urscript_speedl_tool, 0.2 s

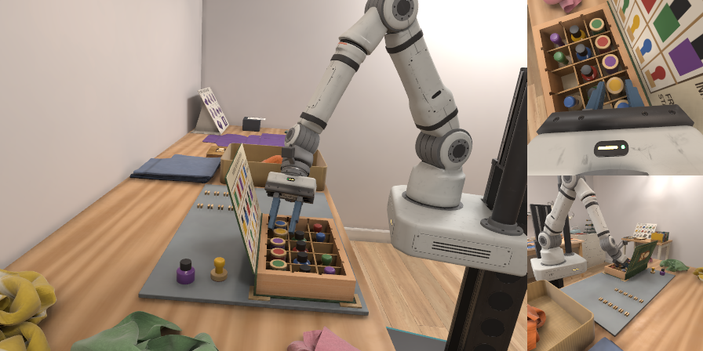R 63 340 746, -19 76 -62, -96 -1 29, 36. Camera 402, 2 29 96, 100 -7 0

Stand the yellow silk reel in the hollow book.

speedl(in_tool([0.037, 0.002, -0.042, 0.01, -0.02, -0.02]), a=5)
rq_move(151)
